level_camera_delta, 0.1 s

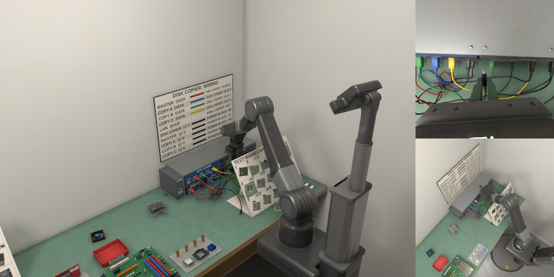R 92 1058 1835, -19 97 17, 68 0 74, 10. Base. Camera 1189, -2 44 90, 100 4 0

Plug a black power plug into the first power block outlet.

R508519522507513507490 B500500500
